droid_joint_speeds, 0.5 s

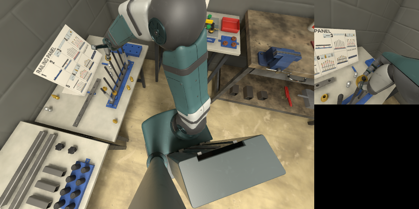R joints -27 19 112 5 33, 563 294 292, 1 37 -93, 100 3 3, 8, tips 16 31 124, 16 64 125, 7 44 63. Torso joints 648. Base. Camera -6 157 814, 35 -10 -93, -28 -96 0

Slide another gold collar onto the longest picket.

[0.02, 0.01, 0.28, -0.56, 0.62, 1.00, 0.000, 0.000, 0.000, 0.000, 0.000, 0.000, 0.000, 0.000, 0.000, 0.000, 0.000, 0.000, 0.000]
